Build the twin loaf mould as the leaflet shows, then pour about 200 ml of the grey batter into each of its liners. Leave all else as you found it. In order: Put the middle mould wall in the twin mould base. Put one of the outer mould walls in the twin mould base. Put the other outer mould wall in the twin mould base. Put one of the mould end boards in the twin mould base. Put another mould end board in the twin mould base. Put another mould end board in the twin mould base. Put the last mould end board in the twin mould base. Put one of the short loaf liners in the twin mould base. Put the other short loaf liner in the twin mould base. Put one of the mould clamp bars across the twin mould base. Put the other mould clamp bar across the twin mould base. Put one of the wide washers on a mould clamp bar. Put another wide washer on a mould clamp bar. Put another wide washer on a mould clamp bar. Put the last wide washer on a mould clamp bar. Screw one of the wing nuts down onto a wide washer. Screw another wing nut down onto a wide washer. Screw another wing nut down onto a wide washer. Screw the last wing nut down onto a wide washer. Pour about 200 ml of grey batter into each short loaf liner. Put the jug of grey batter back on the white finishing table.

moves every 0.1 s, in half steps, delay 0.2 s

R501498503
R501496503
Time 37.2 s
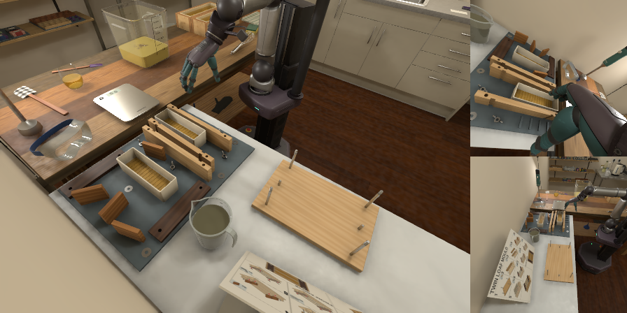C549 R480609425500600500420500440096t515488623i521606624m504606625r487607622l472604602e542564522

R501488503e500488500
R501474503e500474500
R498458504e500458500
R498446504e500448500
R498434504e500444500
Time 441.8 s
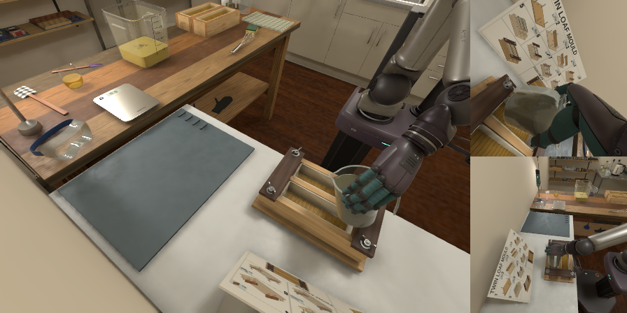C549 R575606319463591520451499413084t518497625i521597626m504596626r487595621l472591608e635518408

R498496504
hold
R497496503
hold
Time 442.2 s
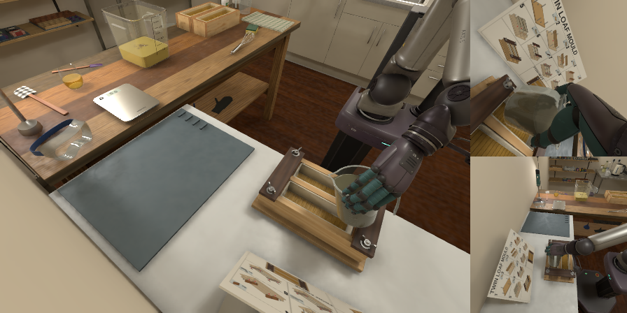C549 R575606319463591520451499413084t518497625i521597626m504596626r487595621l472591608e635518408

hold
hold
hold
hold
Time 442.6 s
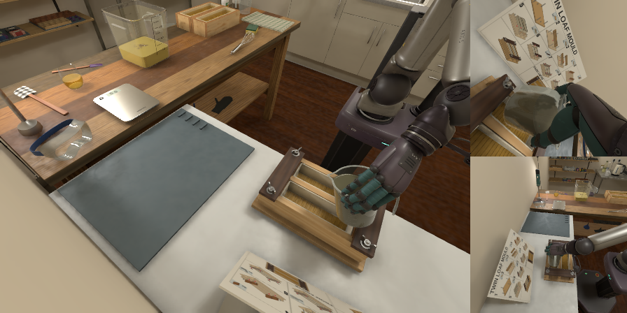C549 R575606319463591520451499413084t518497625i521597626m504596626r487595621l472591608e635518408

hold
hold
R501502507498504495500
R500508511496508490500
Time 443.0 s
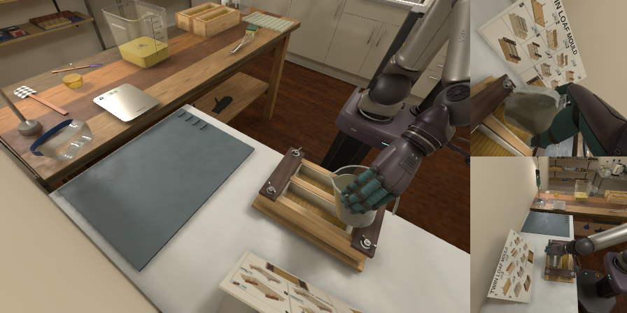C549 R575606319463591520451499413084t518497625i521597626m504596626r487595621l472591608e635518408

R500514511494508484500
R499516508491506481500
R497512507489502480500
R496506505486500481500
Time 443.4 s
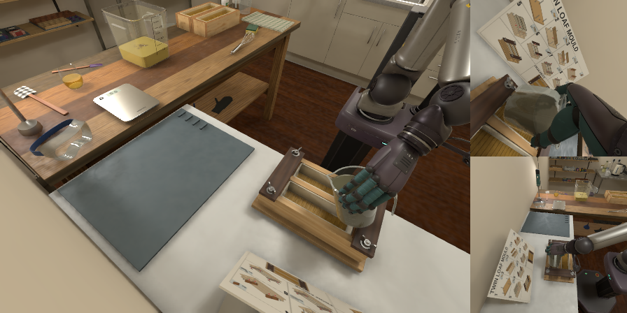C549 R575609320470593519448500415084t518497625i521597626m504596626r487595621l472591608e634518408

R496500505487500484500
R497496503490500487500
R498496504491500490500
R498496504493500491500
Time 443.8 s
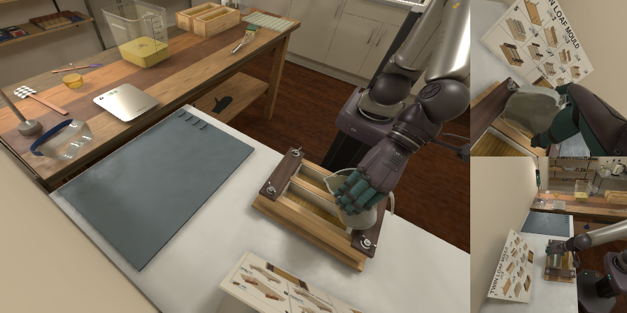C549 R575610320478597513448500415084t518497625i521597626m504596626r487595621l472591608e633518409

R498496504493500491500
R498496504493500491500
R498496504493500491500
R498496506493500491500
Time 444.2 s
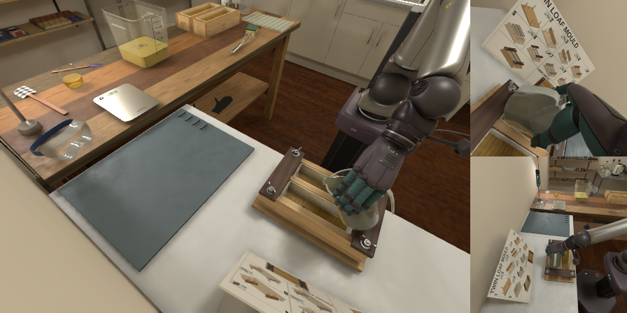C549 R575610320483598510448499415084t518497625i521597626m504596626r487595621l472591608e633518410

R498496506493500491500
R498496506493500491500
R497496503493500491500
R496496505493502491500
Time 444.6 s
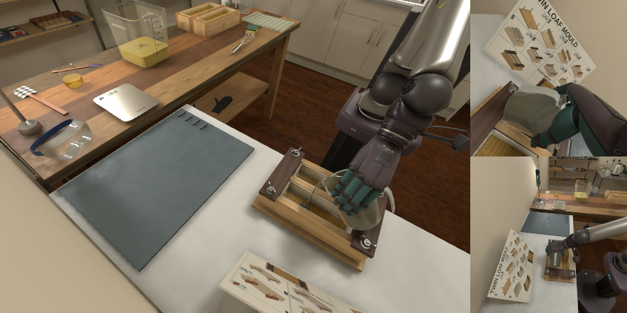C549 R575610320488599506448499415084t518497625i521597626m503596626r487595621l472591608e632518411

R498496504493500491500
R498498506493500491500
R498498506493500491500
R496498505493500491500
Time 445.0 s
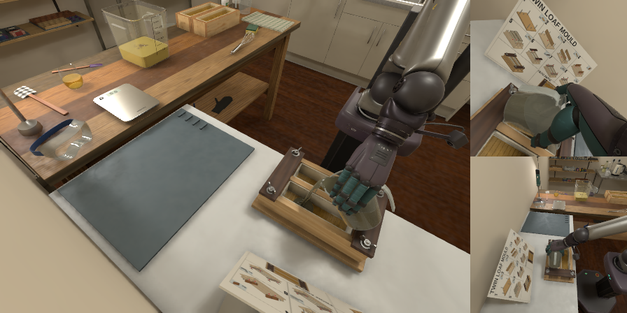C549 R574611320492600503447499415084t518497625i521597626m503596626r487595621l472591608e631518411

R497498503493500491500
R497498503493500491500
R498498506493500491500
R498498506493500491500
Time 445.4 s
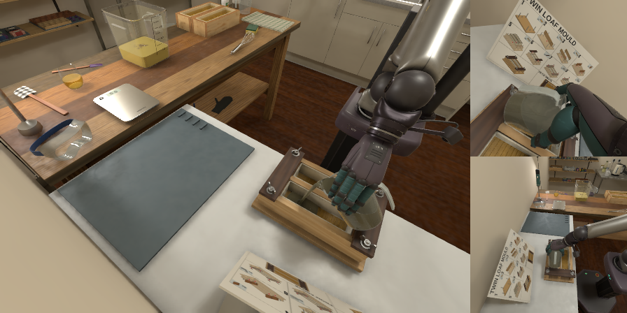C549 R574611321497600500447498415084t518497625i521597626m503596626r487595621l472591608e630518412

R498498506493500491500
R496498505493500491500
R496498505493500491500
R496498505493500491500
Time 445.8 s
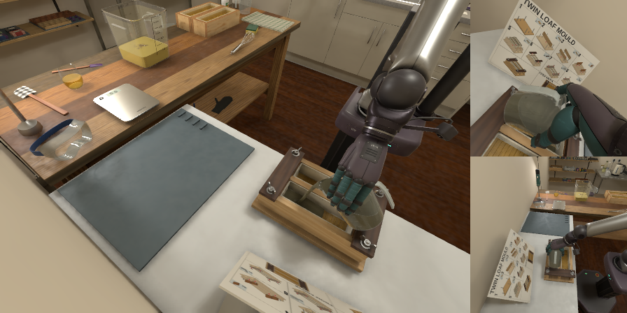C549 R574611321502600497447498415084t518497625i521597626m503596626r487595621l472591608e629518412

R496500505493500491500
R498500506493500491500
R498500506493500491500
R498500506495502491500
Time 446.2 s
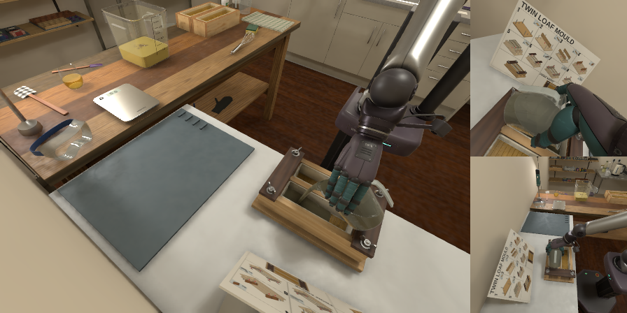C549 R573612321507600493447498415084t518497625i521597626m503596626r487595621l472591608e627519413

R498498504
R498498504497500497500
hold
hold
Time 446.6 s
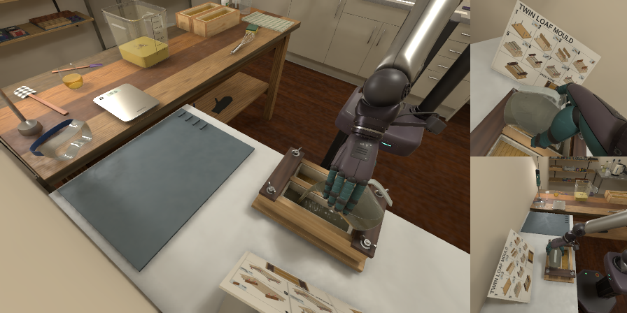C549 R573612321510599491447498415084t518497625i521597626m503596626r487595621l472591608e626519413

hold
hold
hold
hold
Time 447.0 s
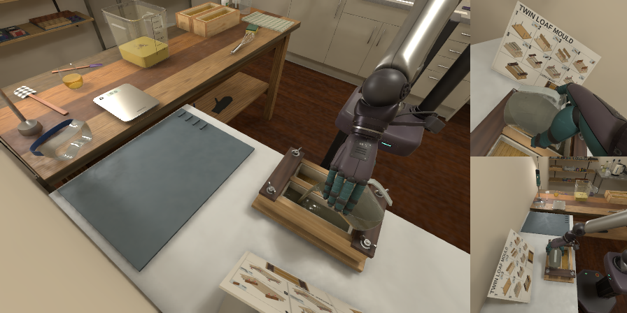C549 R573612321511599491447497415084t518497625i521597626m503596626r487595621l472591608e626519413

hold
hold
hold
hold
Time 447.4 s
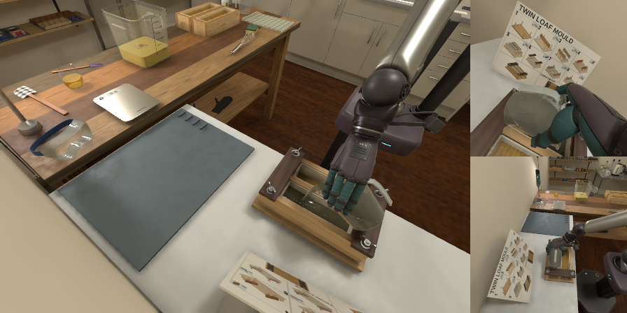C549 R573612321511599491447498415084t518497625i521597626m503596626r487595621l472591608e626519413

hold
hold
hold
hold
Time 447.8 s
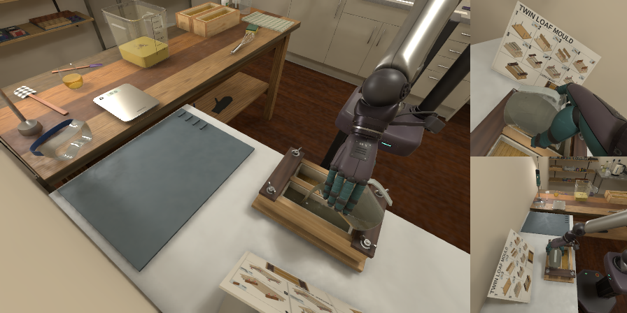C549 R573612321511599491447498415084t518497625i521597626m503596626r487595621l472591608e626519413

hold
hold
hold
R501496503500500500500
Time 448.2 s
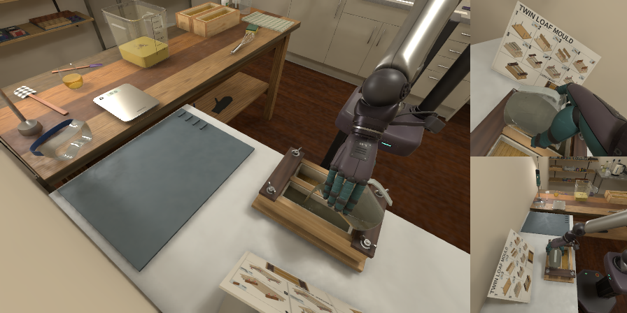C549 R573612321511599491447497415084t518497625i521597626m503596626r487595621l472591608e626519413

R504494502506500507500
R507490499511500515500
R510488496515500521500
R511488494516500524500
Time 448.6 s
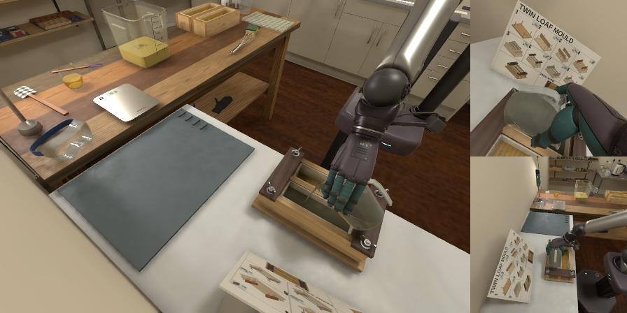C549 R573612321508599493447498415084t518497625i521597626m503596626r487595621l472591608e627519413

R510488496518500525500
R509488495517500527500
R509490495517500527500
R508490497515500526500
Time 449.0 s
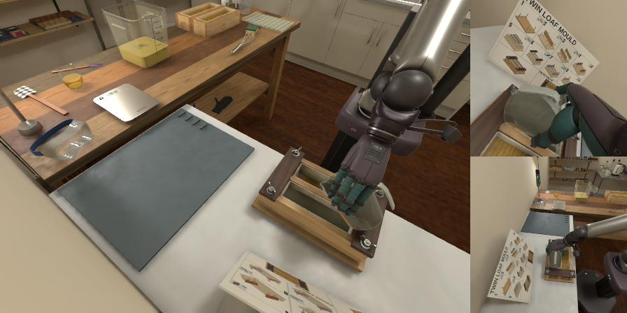C549 R574611321494600503447499415084t518497625i521597626m503596626r487595621l472591608e631518411

R505492498511500520500
hold
R501496503
R498498504
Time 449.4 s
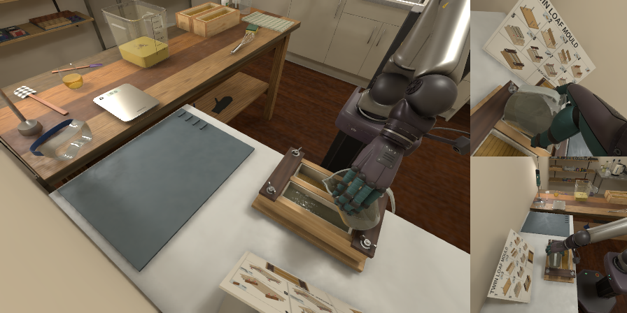C549 R575610320483598509447499415084t518497625i521597626m503596626r487595621l472591608e633518410

hold
hold
hold
hold
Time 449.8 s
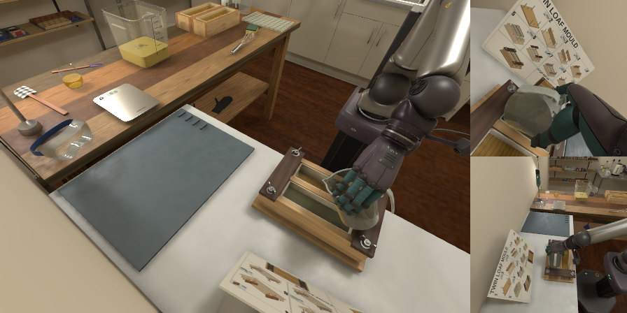C549 R575610320482598510447499415084t518497625i521597626m503596626r487595621l472591608e633518410

hold
hold
hold
hold
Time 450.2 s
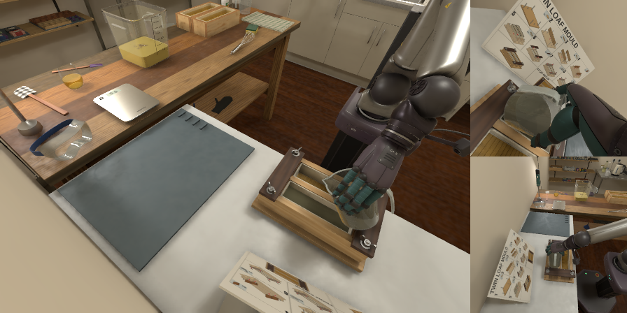C549 R575610320482598510447499415084t518497625i521597626m503596626r487595621l472591608e633518410

hold
hold
hold
R502498505
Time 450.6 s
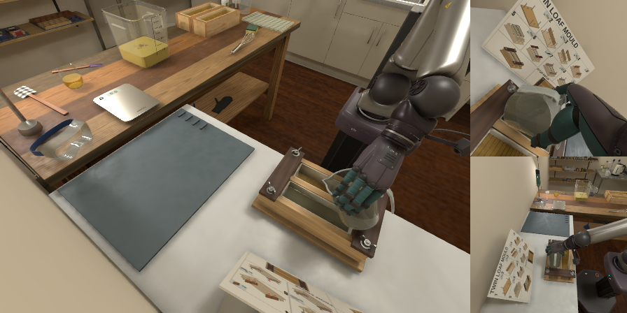C549 R575610320482598510447499415084t518497625i521597626m503596626r487595621l472591608e633518410

R514498519
R524496536
R533496551
R538496559
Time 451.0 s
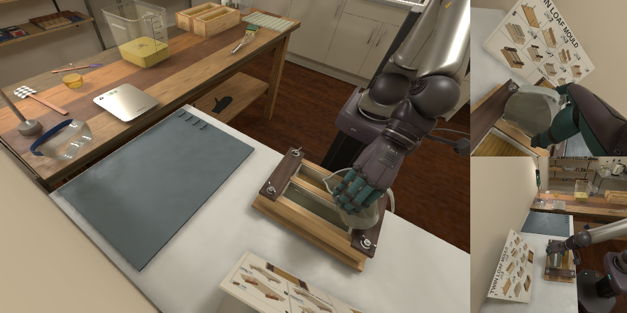C549 R576610321482598510448499415084t518497625i521597626m503596626r487595621l472591608e633518410

R539498562
R540498560
R539498557
R534498553501500498500
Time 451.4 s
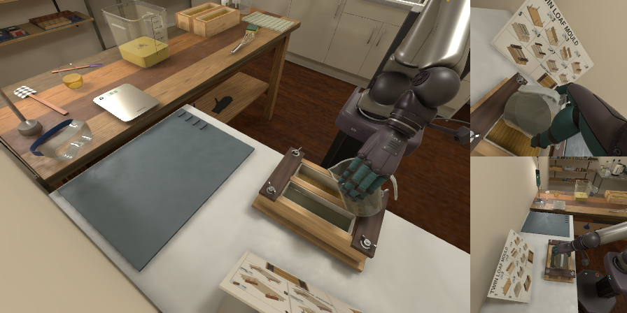C549 R581610330482598510448499415084t518497625i521597626m503596626r487595621l472591608e638517418

R522498540497500492500
R511498526491500485500
R500500515487500479500
R494500508484500476500
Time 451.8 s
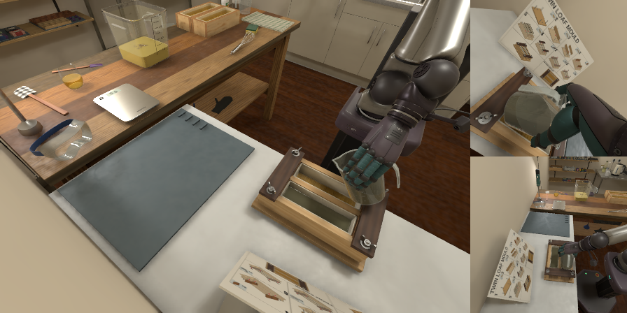C549 R587610338485598508448499415084t518497625i521597626m503596626r487595621l472591608e643517427

R492502508484502476500
R491502507484502476500
R491504507484500476500
R491504507483500478500
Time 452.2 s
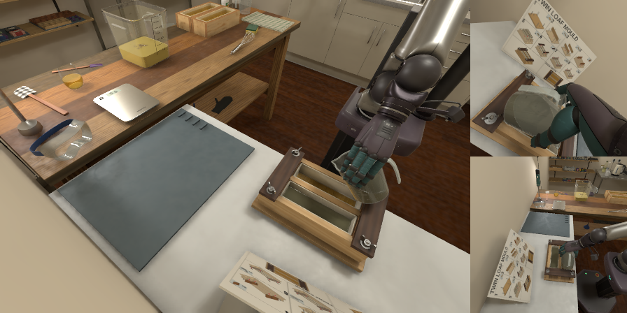C549 R586611338497600501447499415084t518497625i521597626m503596626r487595621l472591608e643517427

R491502507484500480500
R491500505486500486500
R494498504489500489500
R496500505493500491500
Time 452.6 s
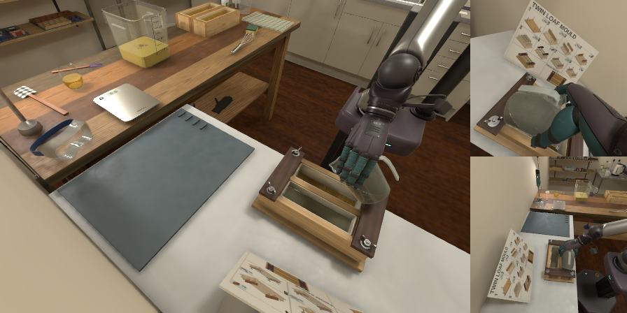C549 R585612339508599493447498415084t518497625i521597626m503596626r487595621l472591608e642517426

R496500505493500491500
R496502505493500491500
R496502505493500491500
R496502505495500491500
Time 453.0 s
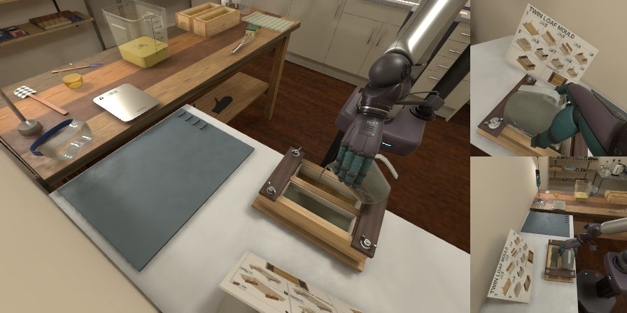C549 R585612339513599489447498415084t518497625i521597626m503596626r487595621l472591608e641517425

R496502505495500491500
R496500505495500491500
R496500505493500491500
R496502505493500491500
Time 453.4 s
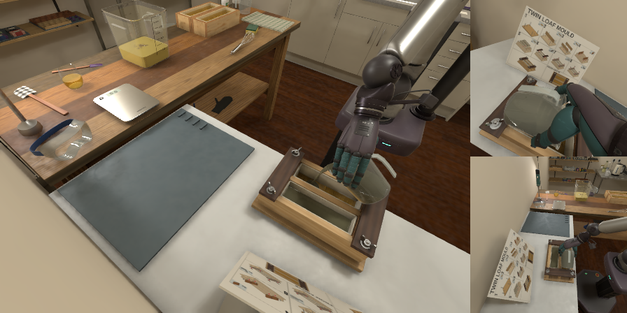C549 R584613339517598486447498415084t518497625i521597626m503596626r487595621l472591608e641517423

R496502505493500491500
R495502507493500491500
R495502507493500491500
R495502507493500491500
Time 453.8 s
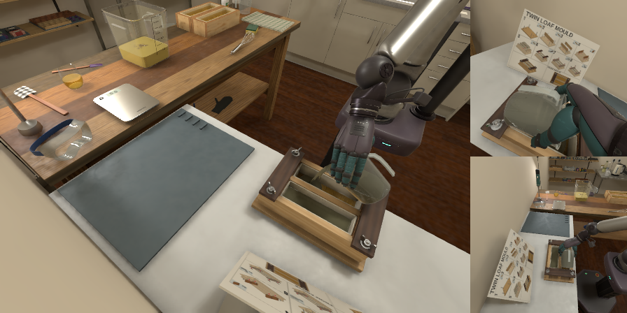C549 R584614339521596484447497415084t518497625i521597626m503596626r487595621l472591608e640517422

R496502505495500491500
R496504505495500491500
R495504507495502491500
R495502507493500491500
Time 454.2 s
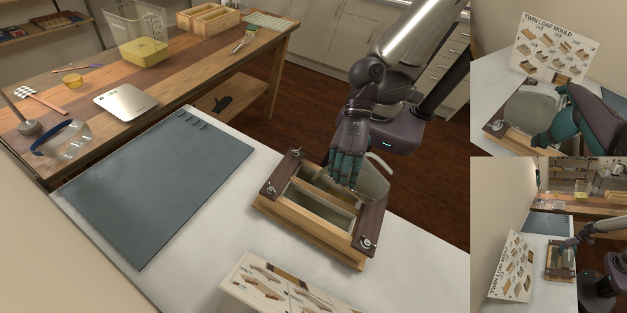C549 R583614340526594480447497415084t518497625i521597626m503596626r487595621l472591608e638517420

R495500507493500491500
R496496505493500491500
R495494507493500491500
R495494507493500491500
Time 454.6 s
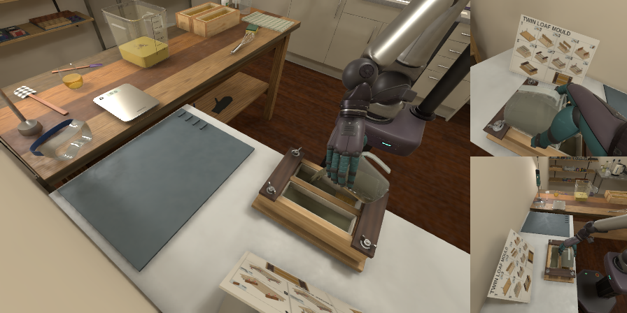C549 R583615340531592477447497416084t518497625i521597626m503596626r487595621l472591608e637517418

R495494507495500491500
R496494505494500493500
R496494505496500494500
R498496504
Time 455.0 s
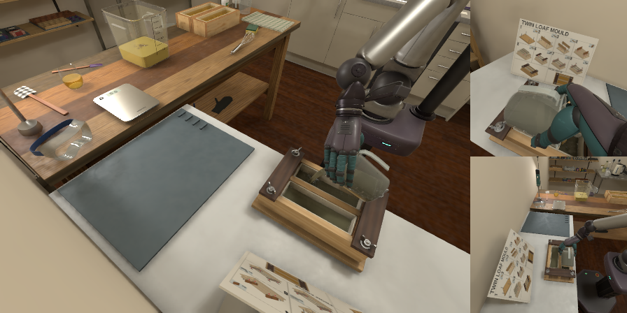C549 R582614341535590475446497416084t518497625i521597626m503596626r487595621l472591608e636517417

hold
hold
hold
hold
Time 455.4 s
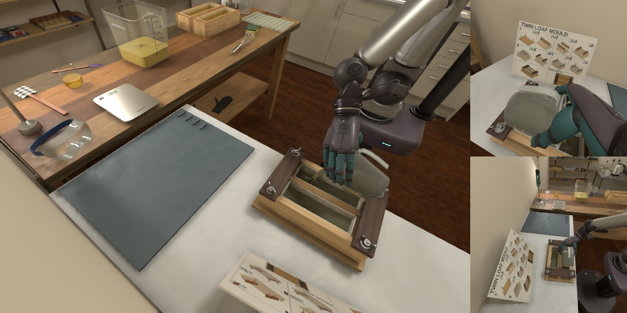C549 R582614341536589474446497416084t518497625i521597626m503596626r487595621l472591608e635517416

hold
hold
hold
hold
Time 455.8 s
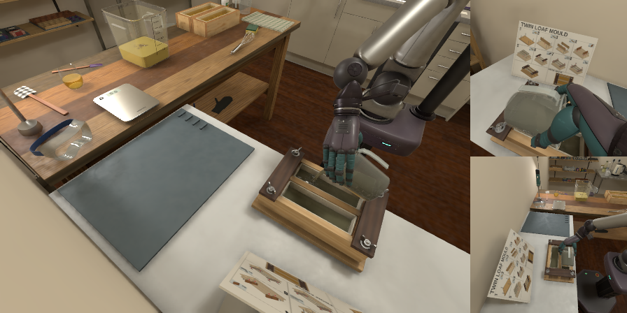C549 R582614341537589474446497416084t518497625i521597626m503596626r487595621l472591608e635517416

hold
hold
hold
hold
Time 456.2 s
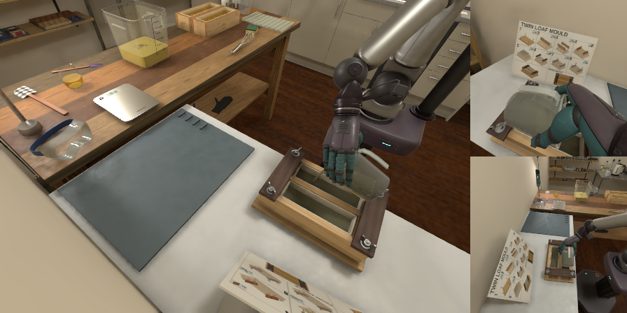C549 R582614341537589474446497416084t518497625i521597626m503596626r487595621l472591608e635517416

hold
hold
hold
hold
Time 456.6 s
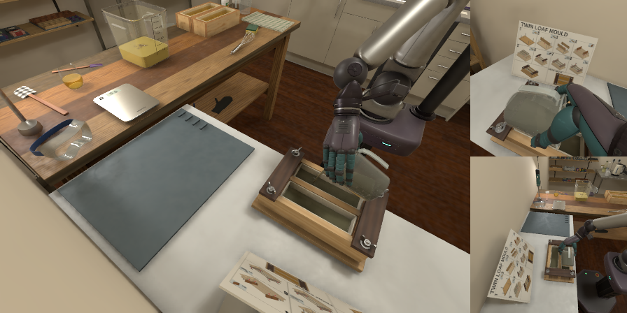C549 R582614341537589474446497416084t518497625i521597626m503596626r487595621l472591608e635517416

hold
R502498501499500502500
R504502500505500509500
R510504496511500515500
